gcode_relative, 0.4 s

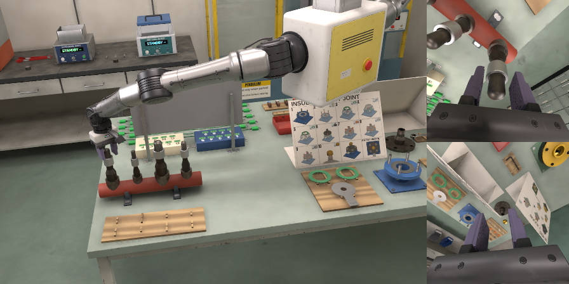R 300 -420 531, 0 0 -100, 52 -85 0, 34. L 540 622 223, 1 -1 -100, -1 100 -1, 42. Base. Camera -836 1116 1045, 70 -51 -50, -61 -79 -6

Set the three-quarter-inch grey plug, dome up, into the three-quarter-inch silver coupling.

T2 G91 G1 X-73.0 Y0.9 Z32.8
